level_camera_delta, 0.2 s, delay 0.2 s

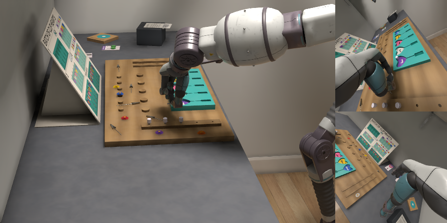R -13 413 2168, 0 100 0, -88 0 -47, 119, tips 21 -14 152, 30 130 154, 6 130 155. L 10 644 1542, -9 100 2, 39 6 -92, 0, tips 24 -44 133, 27 -70 135, 9 -56 78. Camera 696, 0 40 92, 100 0 0

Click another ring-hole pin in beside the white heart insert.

R500500500500500500500 L469502509499555506500t501496498i501504498m500500500
